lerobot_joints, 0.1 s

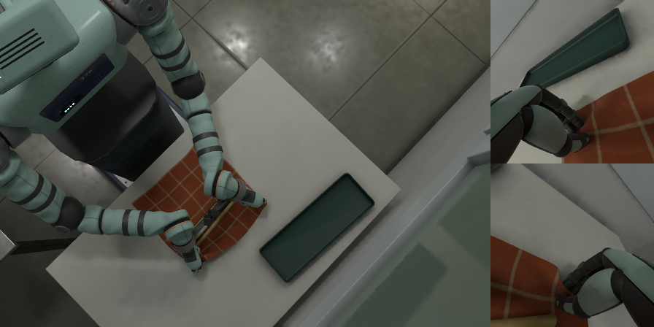R joints 36 11 -36 77 18 -97 107, 546 -124 13, 4 1 -100, 83 -55 3, 8, tips 13 28 104, 17 50 105, 4 48 105. L joints 32 0 -21 75 1 -89 90, 550 107 12, 5 -1 -100, -86 -51 -4, 8, tips 14 -27 104, 18 -48 106, 3 -48 105. Torso joints 238. Base. Camera 580 39 1451, -9 9 -99, 72 70 0
{"right_j1.pos": 36.3, "right_j2.pos": 11.4, "right_j3.pos": -35.6, "right_j4.pos": 76.6, "right_j5.pos": 17.9, "right_j6.pos": -97.3, "right_j7.pos": 107.0, "right_grip.pos": 10, "right_thumb_x.pos": 13.2, "right_thumb_y.pos": 28.4, "right_thumb_z.pos": 104.2, "right_index_x.pos": 17.3, "right_index_y.pos": 49.6, "right_index_z.pos": 105.3, "right_middle_x.pos": 3.6, "right_middle_y.pos": 48.0, "right_middle_z.pos": 105.3, "left_j1.pos": 31.7, "left_j2.pos": -0.4, "left_j3.pos": -21.1, "left_j4.pos": 74.6, "left_j5.pos": 1.5, "left_j6.pos": -89.3, "left_j7.pos": 90.2, "left_grip.pos": 11, "left_thumb_x.pos": 14.0, "left_thumb_y.pos": -27.0, "left_thumb_z.pos": 104.1, "left_index_x.pos": 17.6, "left_index_y.pos": -48.0, "left_index_z.pos": 105.6, "left_middle_x.pos": 3.4, "left_middle_y.pos": -48.2, "left_middle_z.pos": 105.1, "t1.pos": 237.9, "forward.pos": 0.0, "left.pos": 0.0, "turn_left.pos": 0.0}

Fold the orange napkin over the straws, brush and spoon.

{"right_j1.pos": 36.5, "right_j2.pos": 9.9, "right_j3.pos": -36.4, "right_j4.pos": 75.4, "right_j5.pos": 15.5, "right_j6.pos": -99.4, "right_j7.pos": 109.1, "right_grip.pos": 0, "right_thumb_x.pos": 12.2, "right_thumb_y.pos": 32.4, "right_thumb_z.pos": 104.2, "right_index_x.pos": 17.3, "right_index_y.pos": 44.6, "right_index_z.pos": 105.3, "right_middle_x.pos": 3.6, "right_middle_y.pos": 43.0, "right_middle_z.pos": 105.3, "left_j1.pos": 32.0, "left_j2.pos": -1.8, "left_j3.pos": -22.1, "left_j4.pos": 73.0, "left_j5.pos": -1.7, "left_j6.pos": -91.0, "left_j7.pos": 92.7, "left_grip.pos": 2, "left_thumb_x.pos": 13.0, "left_thumb_y.pos": -30.0, "left_thumb_z.pos": 104.1, "left_index_x.pos": 17.6, "left_index_y.pos": -41.9, "left_index_z.pos": 105.6, "left_middle_x.pos": 3.4, "left_middle_y.pos": -43.2, "left_middle_z.pos": 105.1, "t1.pos": 237.6, "forward.pos": 0.0, "left.pos": 0.0, "turn_left.pos": 0.0}
